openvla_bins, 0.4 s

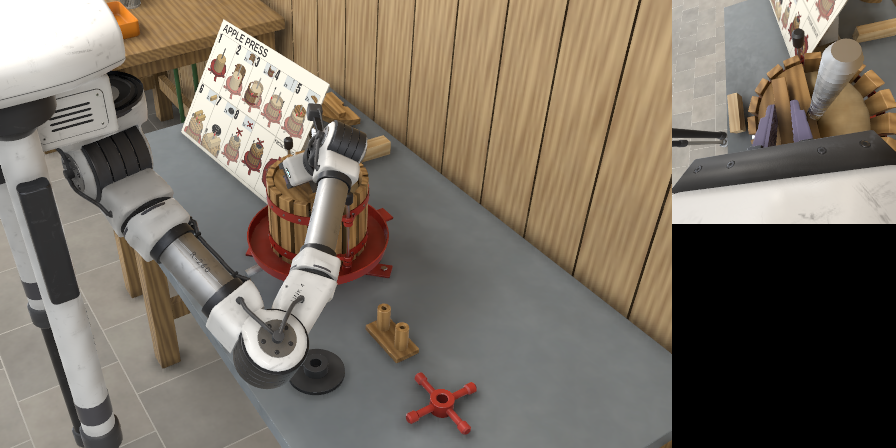R -72 -87 1467, -37 17 91, 86 -33 40, 19. Base. Camera 1048, 0 -79 -61

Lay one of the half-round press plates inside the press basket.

128 128 128 128 129 127 75 128 128 128
